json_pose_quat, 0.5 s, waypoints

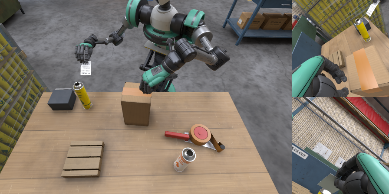R 585 -215 256, 75 47 -47, 40 23 88, 0, tips 16 43 124, 21 54 125, 4 54 125, -12 49 120, -28 52 109. L 621 212 309, 1 0 -100, -67 74 -1, 13, tips 16 -30 124, 24 -56 126, 7 -60 125, -10 -40 66, -22 -39 59. Base. Camera 997 393 784, -55 -29 -78, -50 86 3
{"right": {"position": [0.585, -0.215, 0.256], "rotation": [0.244, 0.421, 0.745, 0.456], "gripper": 0.000, "thumb": [0.016, 0.043, 0.124], "index": [0.021, 0.054, 0.125], "middle": [0.004, 0.054, 0.125], "ring": [-0.012, 0.049, 0.120], "little": [-0.028, 0.052, 0.109]}, "left": {"position": [0.621, 0.212, 0.309], "rotation": [0.003, -0.360, 0.933, -0.003], "gripper": 0.013, "thumb": [0.016, -0.030, 0.124], "index": [0.024, -0.056, 0.126], "middle": [0.007, -0.060, 0.125], "ring": [-0.010, -0.040, 0.066], "little": [-0.022, -0.039, 0.059]}, "base": [0.000, 0.000, 0.000]}

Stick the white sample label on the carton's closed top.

{"right": {"position": [0.559, -0.108, 0.308], "rotation": [0.243, 0.420, 0.745, 0.458], "thumb": [0.018, 0.052, 0.120], "index": [0.020, 0.045, 0.122], "middle": [0.004, 0.049, 0.122], "ring": [-0.012, 0.049, 0.121], "little": [-0.027, 0.052, 0.109]}, "left": {"gripper": 0.000, "thumb": [0.015, -0.039, 0.124], "index": [0.024, -0.050, 0.126], "middle": [0.007, -0.051, 0.126], "ring": [-0.010, -0.041, 0.065], "little": [-0.021, -0.039, 0.059]}}
